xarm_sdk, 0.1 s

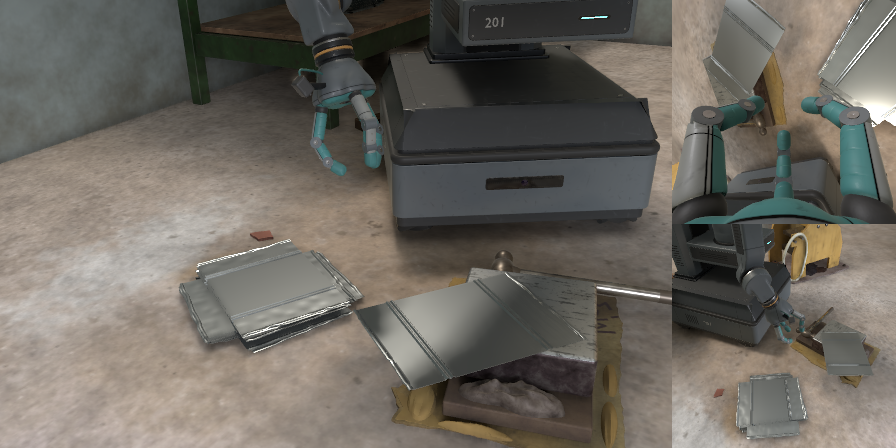R 452 -296 248, 41 21 -89, -80 -38 -46, 48, tips 0 -34 146, 27 16 146, -27 15 146. Camera 1373 -303 607, -89 -3 -45, -1 100 -5
arm.set_servo_cartesian([451.9, -295.9, 248.0, -152.5, 0.6, -64.5])
arm.set_gripper_position(287)
arm.move_thumb(0.0, -33.8, 146.3)
arm.move_index(27.0, 15.5, 146.0)
arm.move_middle(-27.0, 15.5, 146.0)

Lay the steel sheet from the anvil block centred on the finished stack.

arm.set_servo_cartesian([474.0, -289.2, 225.9, -140.4, 1.5, -64.1])
arm.set_gripper_position(320)
arm.move_thumb(0.0, -34.3, 147.0)
arm.move_index(30.4, 17.8, 146.8)
arm.move_middle(-30.2, 17.6, 146.9)
